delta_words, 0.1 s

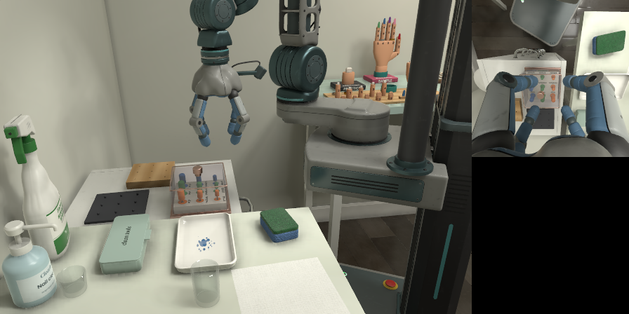R -50 288 807, -1 100 0, -63 0 -78, 69, tips 0 -44 157, 45 0 157, 0 44 157, -44 0 157. Base. Camera 485, -2 40 92, 100 4 0

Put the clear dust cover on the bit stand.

R right 5 up 1 near 2 tipaway 0 open 1t500500499i500500500m500501500r499500500
